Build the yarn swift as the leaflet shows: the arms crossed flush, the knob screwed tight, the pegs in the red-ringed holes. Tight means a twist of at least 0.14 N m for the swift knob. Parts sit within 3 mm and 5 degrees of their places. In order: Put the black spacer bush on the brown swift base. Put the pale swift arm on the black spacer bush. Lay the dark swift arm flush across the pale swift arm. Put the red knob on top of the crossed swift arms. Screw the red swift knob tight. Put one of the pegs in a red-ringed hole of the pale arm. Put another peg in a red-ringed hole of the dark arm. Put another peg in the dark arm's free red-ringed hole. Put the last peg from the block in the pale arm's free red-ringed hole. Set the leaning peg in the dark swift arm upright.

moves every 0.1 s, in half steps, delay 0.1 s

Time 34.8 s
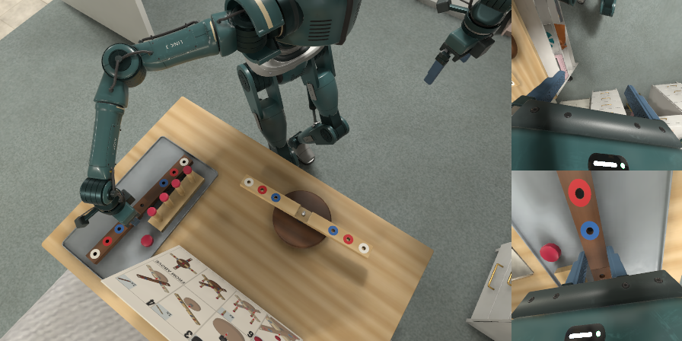C566 R404736316499600500421500562035e420654385 L614666388500600499582500557110e656630449

R500454500
R500468500e495502509
R500486500
hold
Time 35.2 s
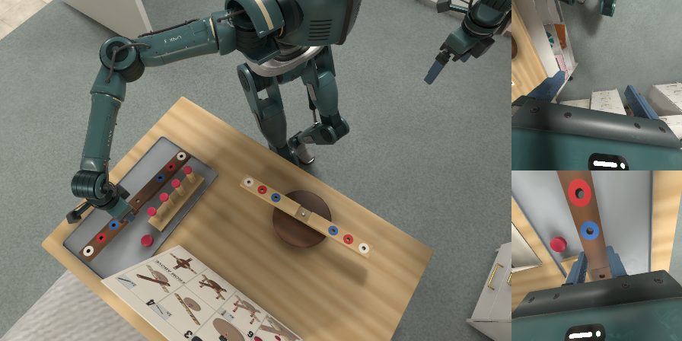C566 R405727316499600500422500562035e419653388 L614666388500600499582500557110e656630449

R500498500
hold
R500494500
R502474502
R508450503502498498500
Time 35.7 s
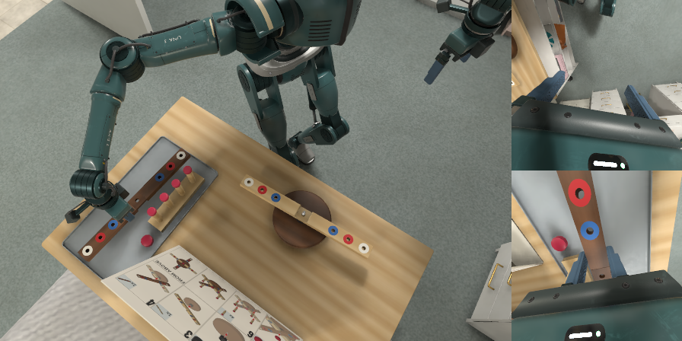C566 R405726316499600500422500562035e419653388 L614666388500600499582500557110e656630449

R524424504
R543410506500498500500e494492519
R565414507500496500500e496496519
R583428510e497498510
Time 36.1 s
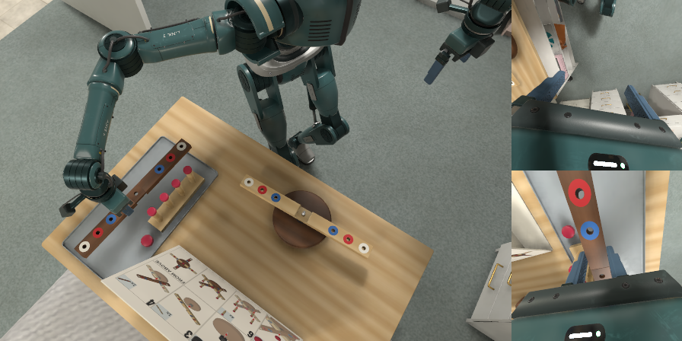C566 R410711316500600500421500561035e418651392 L614666388500600499582500557110e656630449

R598448510502498500500e499500506
R606462511500498500500
R610474513502496498500
R612482511502496498500
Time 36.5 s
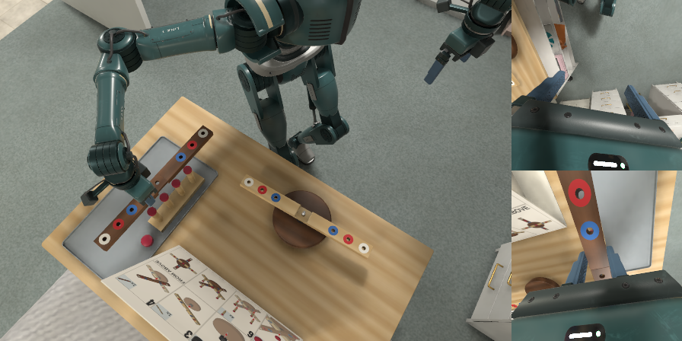C566 R429699319499600499420500560035e417651393 L614666388500600499582500557110e656629449

R615488508
R615492506e514508456
R615494502502498498500
R614496496502496498500
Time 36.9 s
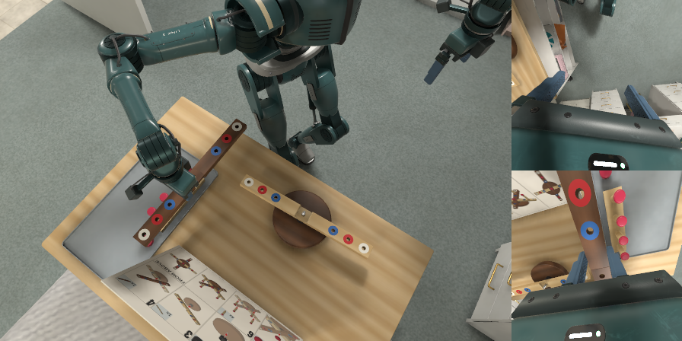C566 R454696321499600500419500558035e419651387 L614666388500600499582500557110e656630449

R614500492
R613506488500496500500
R613510483
R610512477500498498500
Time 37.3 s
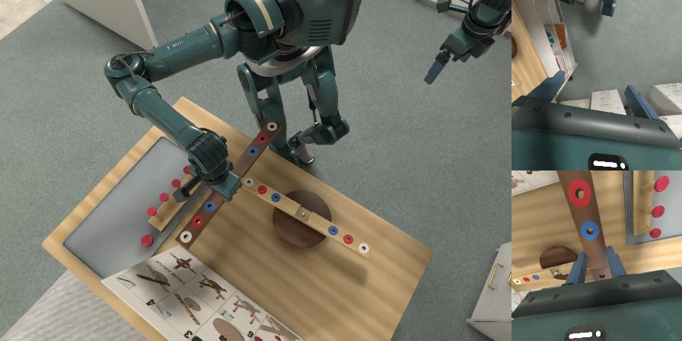C566 R478696319499600500418500557035e426652372 L614666388500600499582500557110e656630449

R608516471500498498500
R605522467
R603528465500496500500
R599534466e578508438
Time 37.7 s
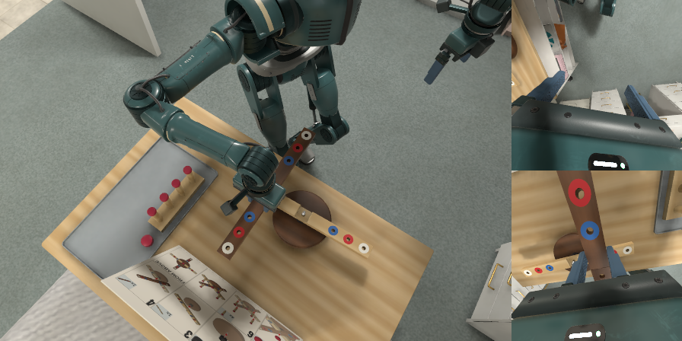C566 R502700313500600500417500556035e439654355 L614666388500600499582500557110e656630449

R590548471500498498500e573510450
R572558475500498498500e561514464
R541560486
R512550495
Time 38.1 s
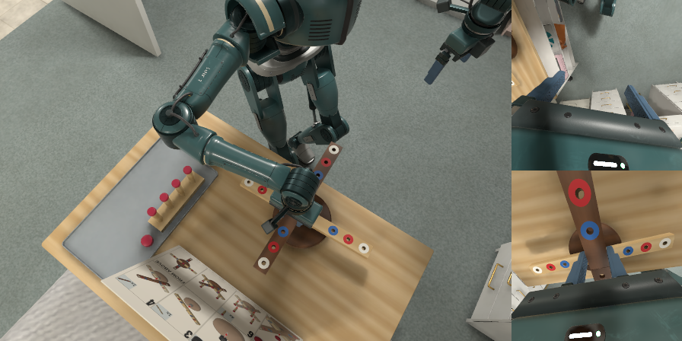C566 R521711307500600500416499554035e455657344 L614666388500600499582500557110e656630449

R498528500
R498508500
R500500500500498500500
hold
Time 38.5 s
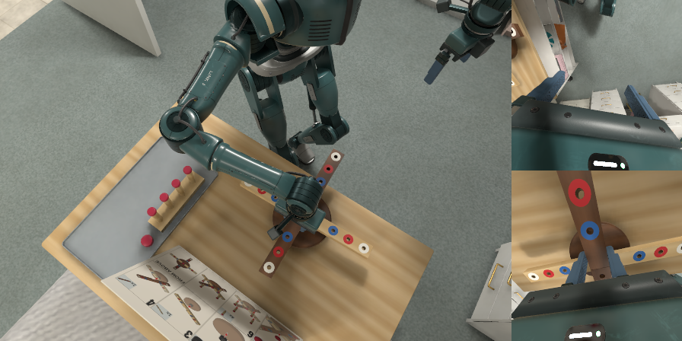C566 R522718306500600500416500554035e457659343 L614666388500600499582500557110e656630449

hold
hold
hold
R502508498
R502518496
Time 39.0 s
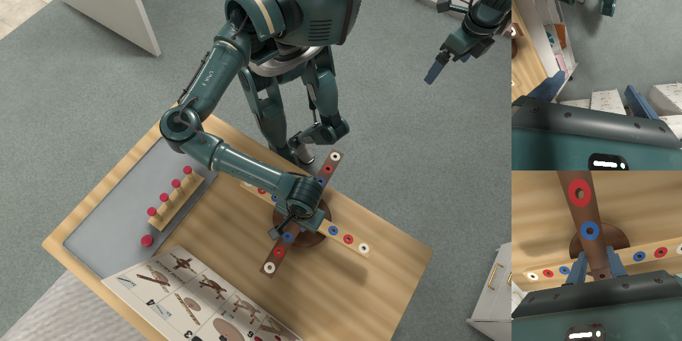C566 R522718306500600500415500553035e457659343 L614666388500600499582500557110e656630449

R502522496
R502520498
R502520500
R500518500
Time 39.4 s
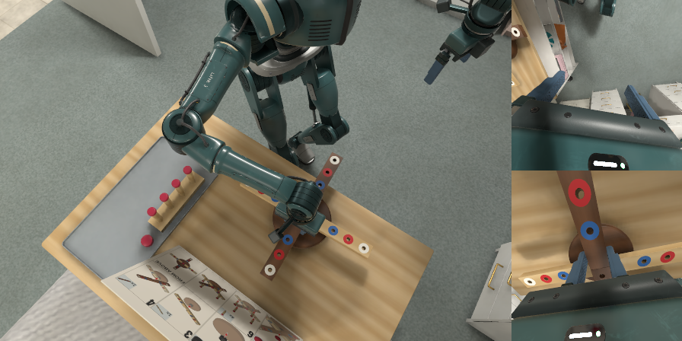C566 R523723305500600500415500553035e458660343 L614666388500600499582500557110e656630449

R500510500
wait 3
R500500500
R500506500
R500512500
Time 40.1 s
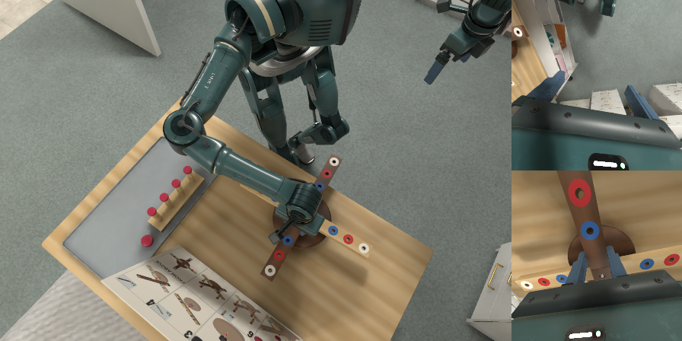C566 R523725305500600500415500553035e458661343 L614666388500600499582500557110e656630449

R500514500
R500512500
R500506500
R500502500
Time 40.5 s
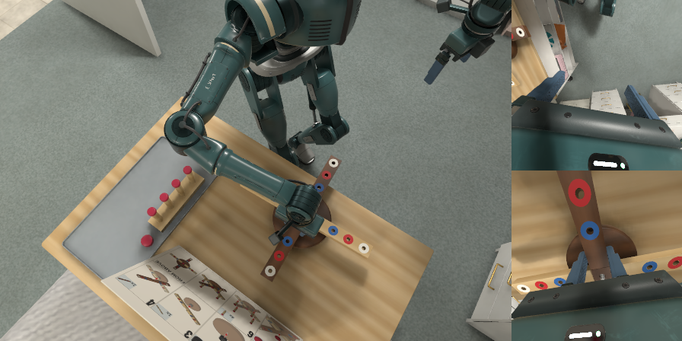C566 R523727305500600500415500553035e458662343 L614666388500600499582500557110e656630449

hold
hold
R500500500500500500514
R500500500500500500512
hold
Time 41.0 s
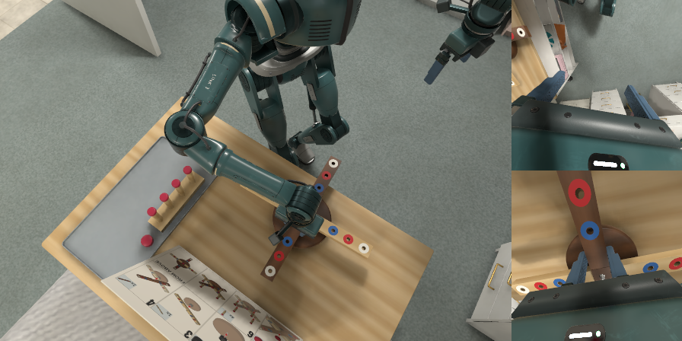C566 R523728305500600500415500553035e458662343 L614666388500600499582500557110e656630449

hold
R500496500
R500474500
R494452501500496500503
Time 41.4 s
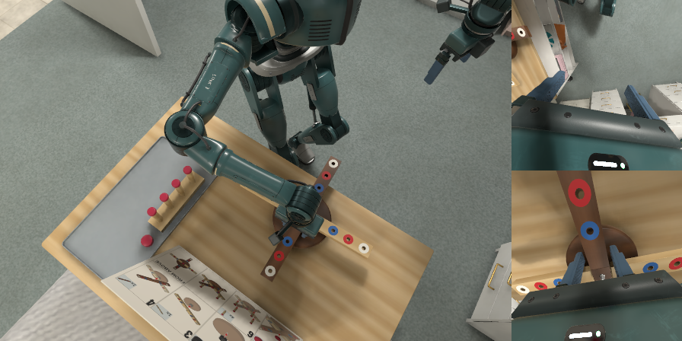C566 R523728305500600500415500553047e458662343 L614666388500600499582500557110e656630449

R466438497498482500500
R431438497496468502500
R407450495494458503500
R395466495494450503500
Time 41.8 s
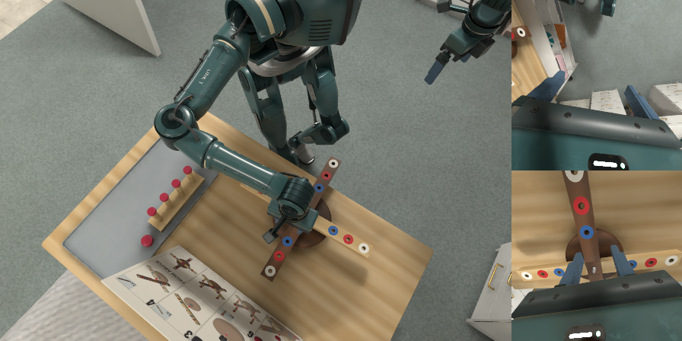C566 R516716305499600498409500542050e452658346 L614666388500600499582500557110e656630449

R393474493494448503500
R393476493494448503500
R391476493494448501500
R389478493494446501500
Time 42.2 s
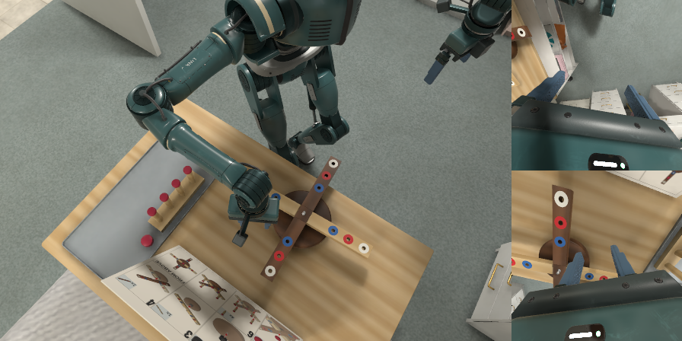C566 R493709303500600494400500505050e437654358 L614666388500600499582500557110e656630449

R391482493494446501500
R389486491494446501500
R391490493494448499500
R391492493494448499500e471498547
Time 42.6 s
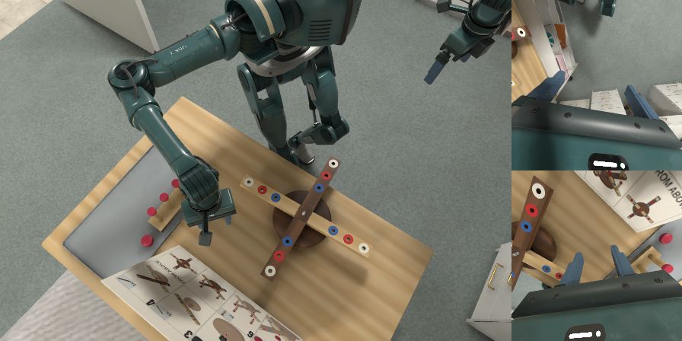C566 R469705302503599490406500466050e426651371 L614666388500600499582500557110e656630449

R389496493496446498500
R393502493496446496500
R391512495496444496500
R395520495494440497500
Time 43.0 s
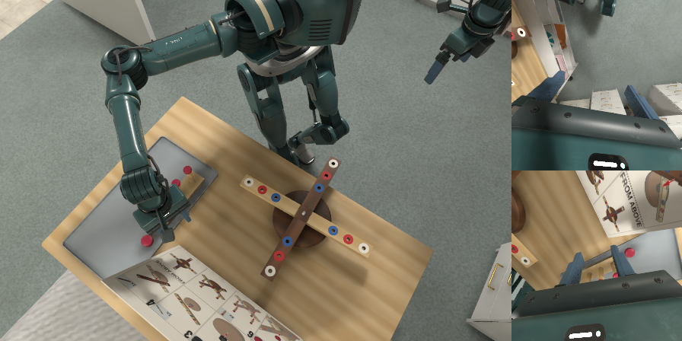C566 R445704300510599489426501433050e422651380 L614666388500600499582500557110e656630449

R405540496494436497500
R417560496495432494500
R438580498497432494500
R458590500497436494500
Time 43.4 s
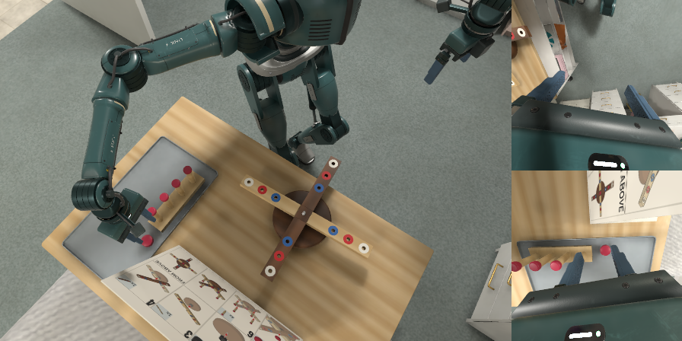C566 R424712300519598493464500407050e423651378 L614666389500600499582500557110e656630449

R478578500498450496500
R492556501498468498500
R498530500498484500500
hold
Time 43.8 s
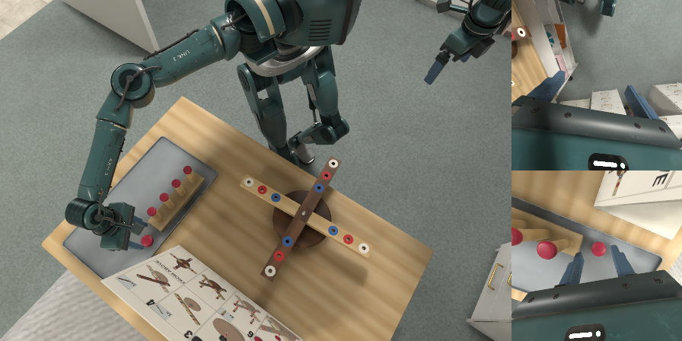C566 R419728300525597500500500400050e428654369 L614666388500600499582500557110e656630449

hold
hold
hold
R498520498
R498538496500498500500
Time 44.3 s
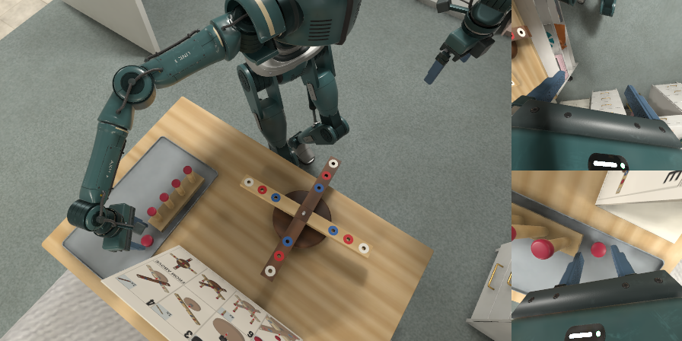C566 R418730300524597500502499400050e428654368 L614666388500600499582500557110e656630449

R500544496
R500538498
R500522500
hold
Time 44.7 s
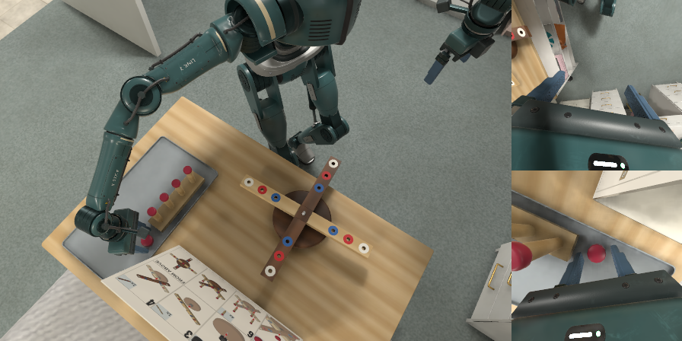C566 R418739299524597501503500400050e432656364 L614666388500600499582500557110e656630449

hold
R500500500500500500470
hold
hold
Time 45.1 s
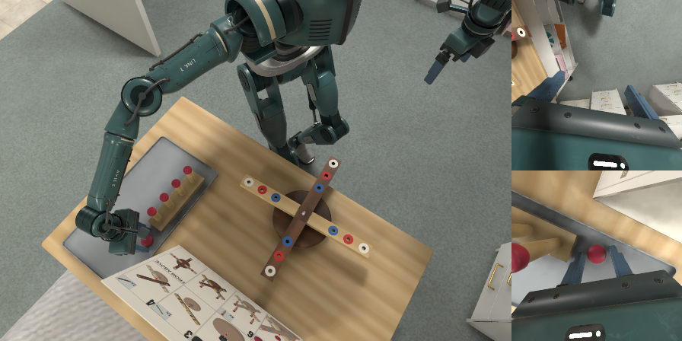C566 R418739300524597500503500400042e432657363 L614666388500600499582500557110e656630449

hold
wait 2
R500498500
R500486500
R500472500
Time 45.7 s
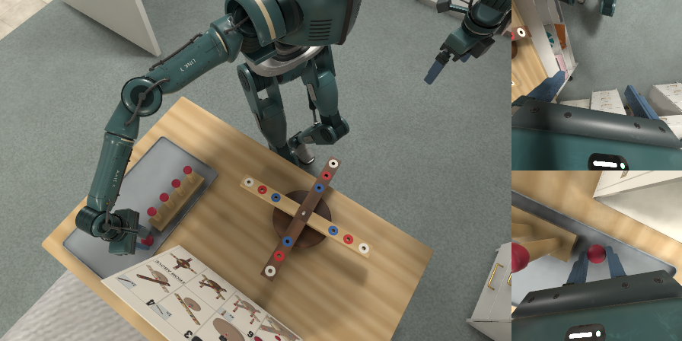C566 R418739300524597501503500400033e432657363 L614666388500600499582500557110e656630449

R500458500
R500448500
R500456502
R498470502
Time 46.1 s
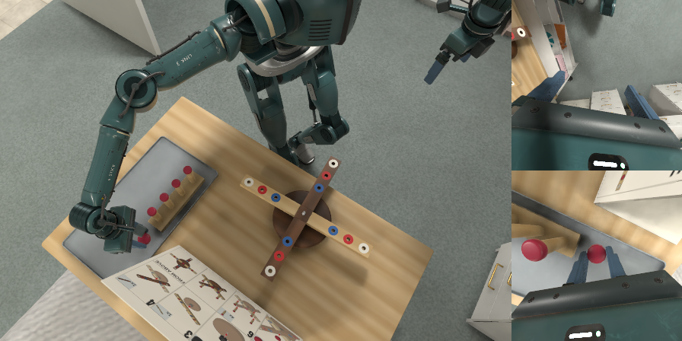C566 R418730299524597500503500400033e429654367 L614666388500600499582500557110e656630449

R500484500
hold
hold
hold
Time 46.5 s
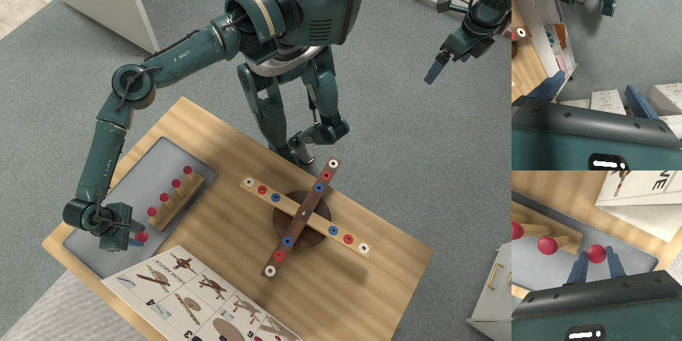C566 R418726299524597500503500400033e428654368 L614666388500600499582500557110e656630449

hold
R506480501500498500500
R516458502
R539442508500498500500e479496530
R565440511500496500500e477498534
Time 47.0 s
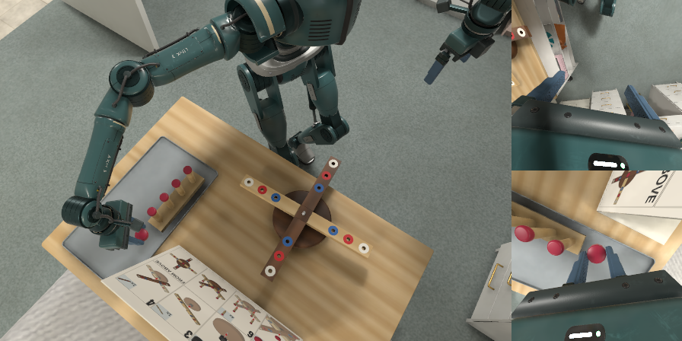C566 R421720300524597501504500400033e427653370 L614666388500600499582500557110e656630449

R586450513500496500500e481500530
R596464514502496500500e488498519
R600476516e495500511
R602482516502496498500e496500504
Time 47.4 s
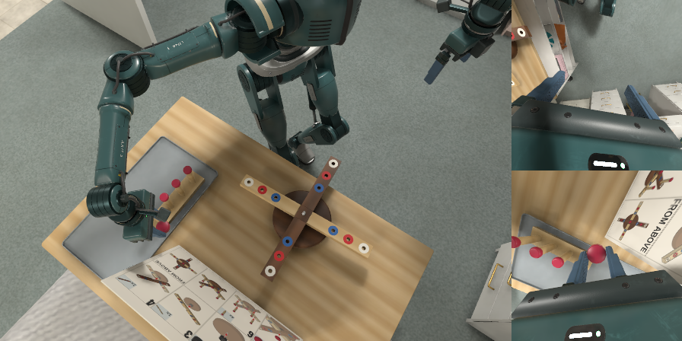C566 R439710303523597501507500400033e423653377 L614666388500600499582500557110e656630449

R604486516500496498500e502502498
R606488513
R604492516500498498500
R604494516502496500500
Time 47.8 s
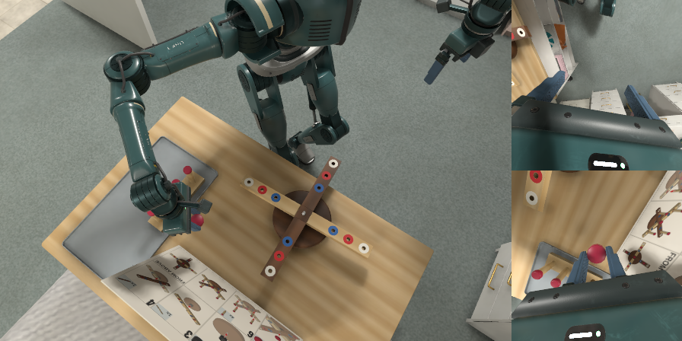C566 R462708306524597502509499400033e423653377 L614666388500600499582500557110e656630449

R604498516502496500500
R604500516500496498500
R604502516500496498500
R604504516
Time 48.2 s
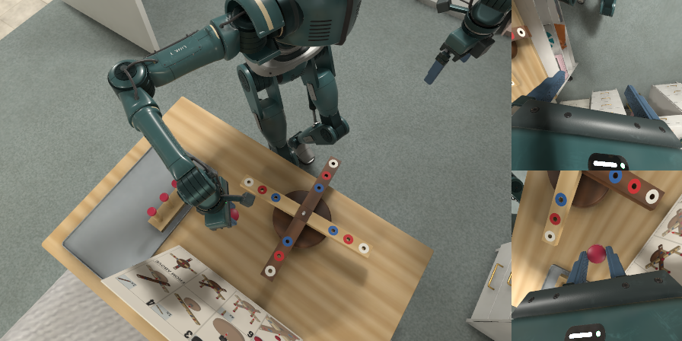C566 R484707309524597503512500401033e427653370 L614666388500600499582500557110e656630449

R604508514500498500500
R602510516500496500500
R602512516
R602512514500498498500e551500449
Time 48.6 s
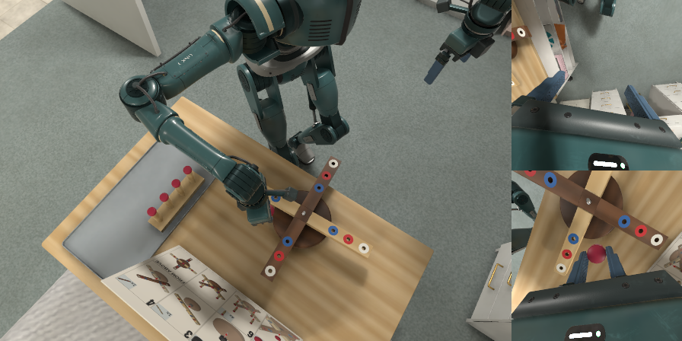C566 R507709313524597503514500401033e434654360 L614666388500600499582500557110e656630449

R602514514500496498500e555498448
R594518515
R563526510500498500500
R531530505500498500500
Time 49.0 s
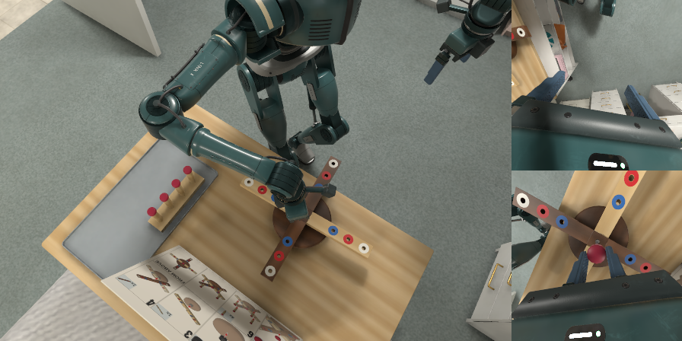C566 R527713316524597504516500401033e446654350 L614666388500600499582500557110e656629449

R510520501
hold
R500500500
hold
hold
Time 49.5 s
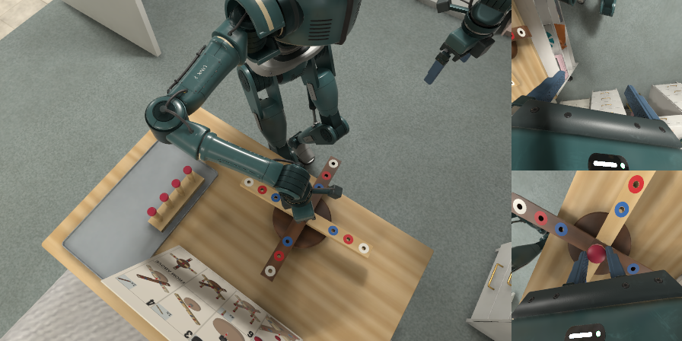C566 R530716316524597504517500401033e449655347 L614666388500600499582500557110e656629449

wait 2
R498508496
R497516494
R498518496
R500516498
R500514500
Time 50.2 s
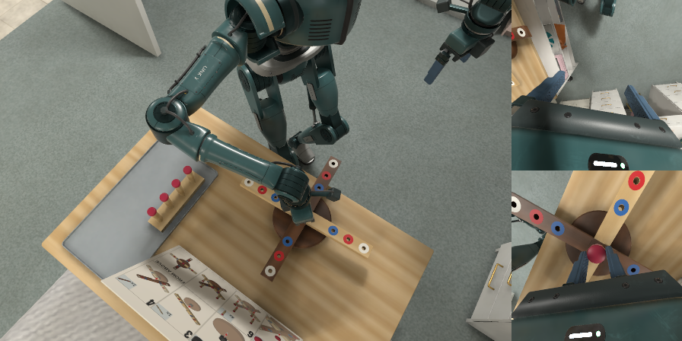C566 R529719315524597504517500401033e449656347 L614666388500600499582500557110e656629449

R500514500
hold
hold
hold
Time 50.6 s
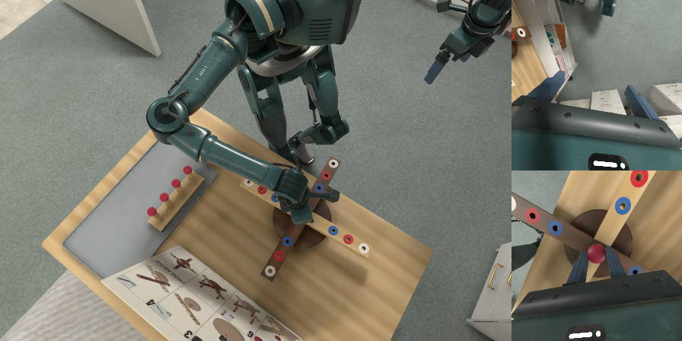C566 R529721315524597504517500401033e449657347 L614666389500600499582500557110e656629449

R500506498500500500514
R500506498500500500512
hold
hold
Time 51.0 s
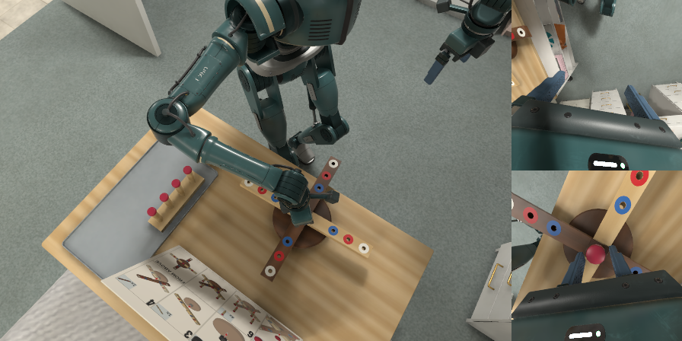C566 R529722315524597504517500401045e450657347 L614666388500600499582500557110e656629449

R500498502498500504500
R500498500497500510500
R500500500498500518500
R500500500497500526500
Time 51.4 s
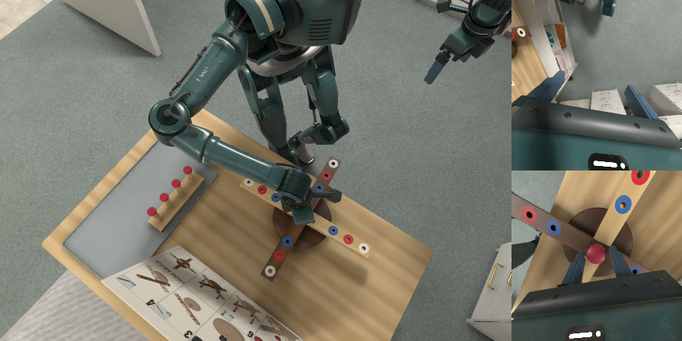C566 R529722315519598503517500401045e451657346 L614666388500600499582500557110e656629449

R500500500495500529500
R500498500496500522500
R500498500497500512500
hold
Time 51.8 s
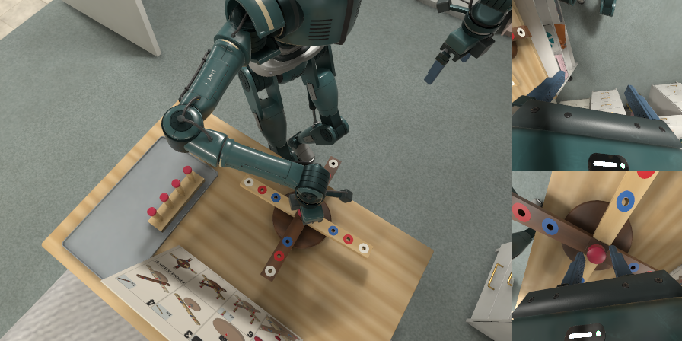C566 R529721315501600500517500401045e458656342 L614666388500600499582500557110e656629449

R500500500500500502500
hold
hold
hold
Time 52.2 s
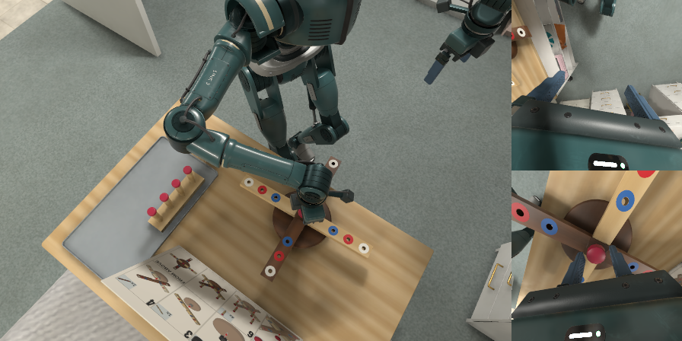C566 R529721315500600500517500401045e459656342 L614666388500600499582500557110e656629449

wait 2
R498500502
R498502502500494500500
R498502500500462500500
R500502500500426500500e498494500
R500500500498410500500
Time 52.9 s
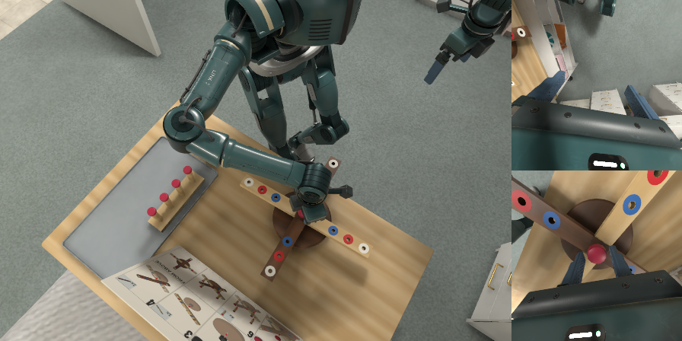C566 R529722315500600500536500407045e459656342 L614666388500600499582500557110e656629449

R502500500498408500500
R502502498500406500500
R502502498500406502500
R502502500500406502500
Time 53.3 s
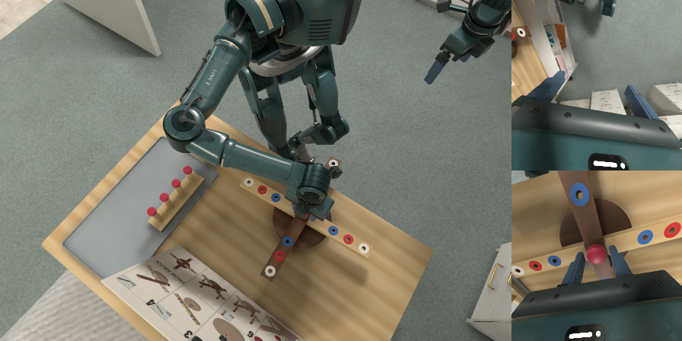C566 R529722315500600500587500451045e459656342 L614666388500600499582500557110e656629449

R502500500500408500500e504494498
R500500500498406500500
R500500500498406500500
R500502502500406500500
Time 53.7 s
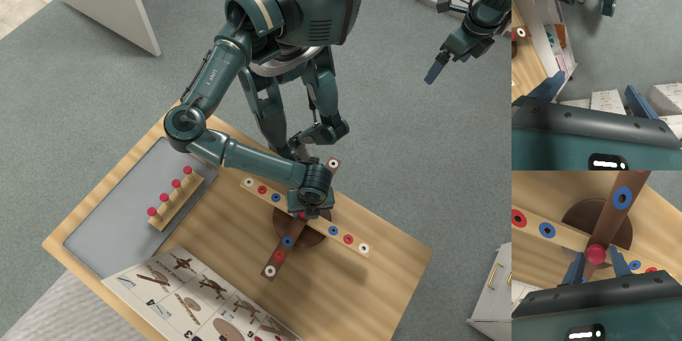C566 R529722315500600500598500519045e459655342 L614666388500600499582500557110e656630449

R502502500500412500500
R502502500500446500500
R500500500500480502500
hold
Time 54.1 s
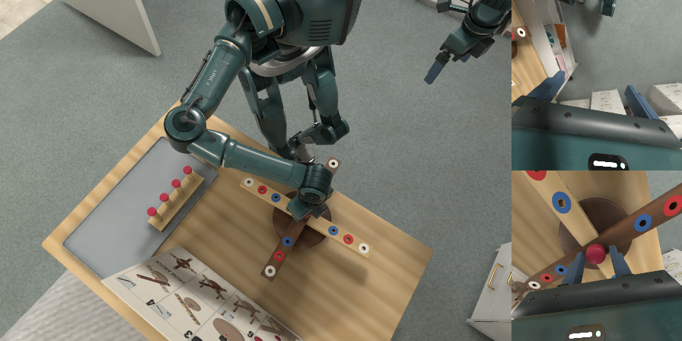C566 R530722315500600500577500564045e459656342 L614666388500600499582500557110e656630449

R500500500500500500476
hold
hold
hold
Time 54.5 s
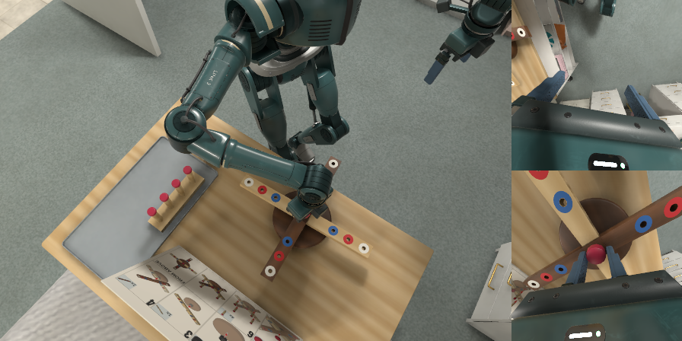C566 R529722315500600500577500564033e460656341 L614666388500600499582500557110e656630449

R502500502500508500500
R500500502500546500500
R500500502500584498500e500496500
R500500502500604498500
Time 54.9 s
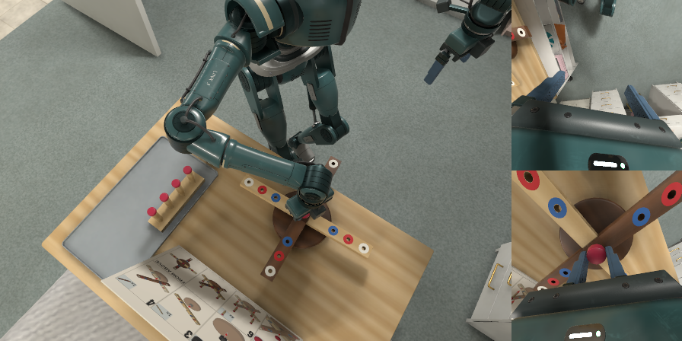C566 R529722315500600500589500545032e459656341 L614666388500600499582500557110e656630449

R500500502502608500500
R500500502502610498500
R500500502502610498500
R500500502502610498500e498496500
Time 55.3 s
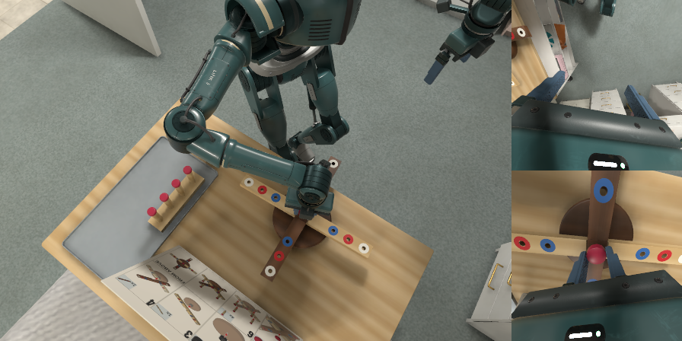C566 R529722315500600500595500468032e459656342 L614666388500600499582500557110e656629449

R500500502500608498500
R500500502500610498500
R500500502500610498500
R500500502500608498500
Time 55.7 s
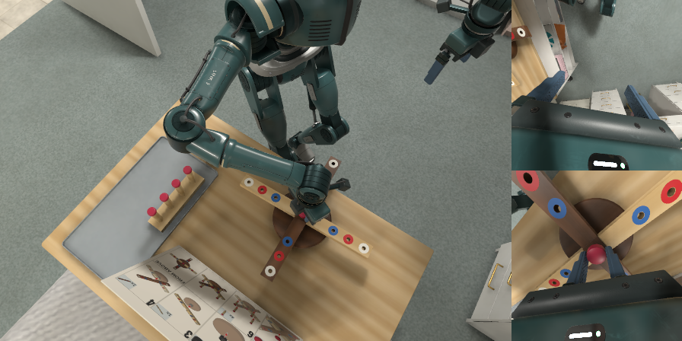C566 R529722315500600500542500409032e459656342 L614666388500600499582500557110e656630449

R500500502500610498500
R502500502500608498500e500498500
R502500502500608498500
R502500502502608498500
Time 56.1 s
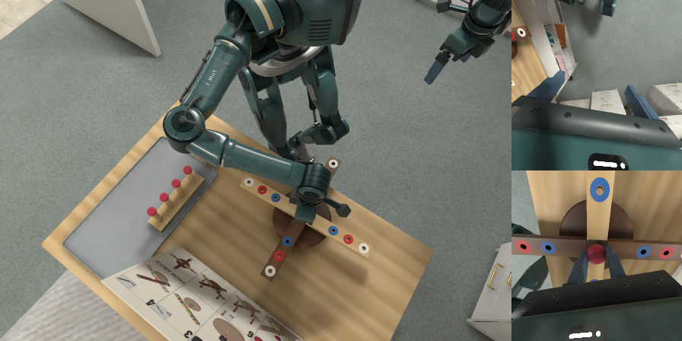C566 R529722315500600500463500407032e459656342 L614666388500600499582500557110e656630449

R502500502502608498500
R502500502502608498500
R502500502502608498500e500500500
R502500502502608498500
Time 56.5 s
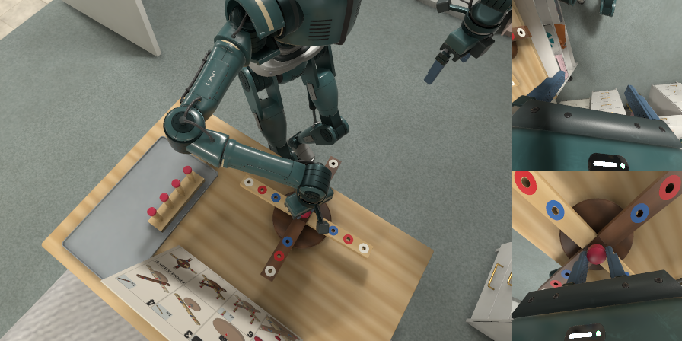C566 R529723316500600500408499461032e459657342 L614666388500600499582500557110e656629449

R502500502502610498500
R502500502502608498500
R502500502500608498500e498496500
R502502502500608498500
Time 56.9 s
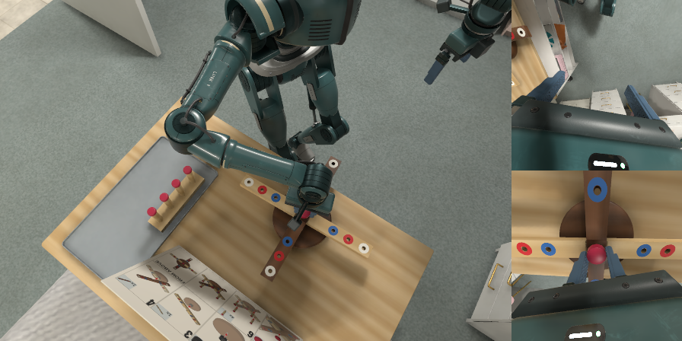C566 R529723316499600500408499540032e459657342 L614666388500600499582500557110e656629449

R502500500500610498500
R502500500500610496500
R502500500500602496500
R502500502500562498500
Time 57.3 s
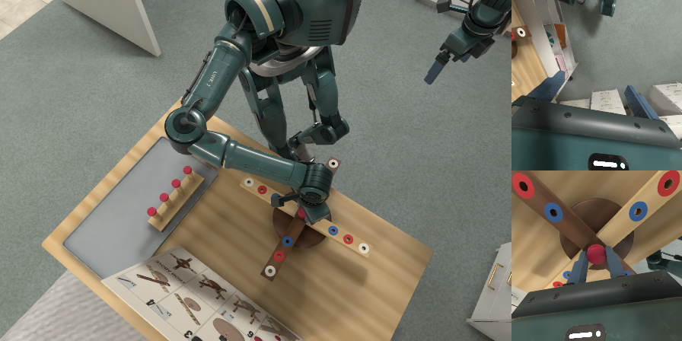C566 R529723315500600500465500594032e460657342 L614666388500600499582500557110e656630449

R500500502500524500500
hold
hold
R500500502500498500515
